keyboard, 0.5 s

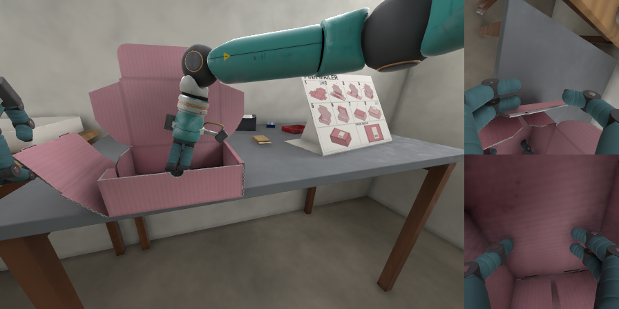R -122 182 340, -27 96 -7, 13 -4 -99, 74, tips 0 -46 146, 12 45 147, -12 46 147. L -328 96 250, -29 81 52, -41 -59 70, 48, tips 0 33 129, 12 -32 131, -12 -33 130. Base. Camera 204, 0 35 93, 100 0 0

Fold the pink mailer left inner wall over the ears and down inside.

R> z4 thumb 0 -1 -1 L> d54 f1 w18 e7 x1 middle 0 1 0
